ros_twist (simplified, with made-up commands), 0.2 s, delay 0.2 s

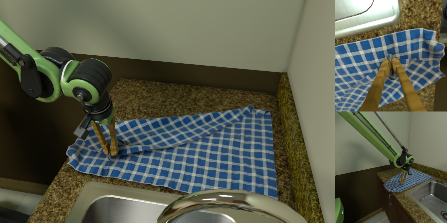R 686 86 964, -2 20 -98, -100 -9 0, 2. Camera 1025 -463 1555, -24 77 -59, 95 30 0

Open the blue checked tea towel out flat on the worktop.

twist: {linear: {x: -0.092, y: 0.164, z: 0.166}, angular: {x: -0.01, y: -0.02, z: 0.02}}
gripper: {position: 0.000}
